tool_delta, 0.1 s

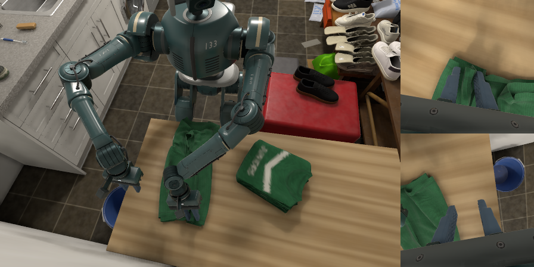R -302 784 230, -2 99 -15, -98 0 17, 36. L -98 892 147, 22 88 -43, -96 26 5, 24. Base. Camera 1738, -7 87 48, 100 8 0

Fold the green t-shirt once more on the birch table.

L500508497500500500500 B500500500
